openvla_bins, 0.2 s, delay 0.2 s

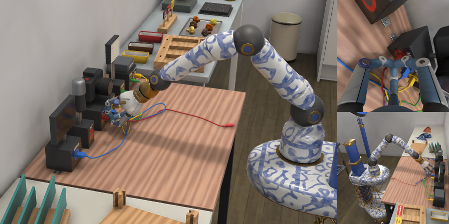R -200 26 1958, -69 53 50, -12 -76 64, 1, tips 0 -5 134, 7 5 131, -9 8 134. Base. Camera 989, 3 -88 -47

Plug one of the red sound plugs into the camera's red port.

129 128 128 128 128 128 34 128 114 133 141 135 133 115 135 133 128 128 128
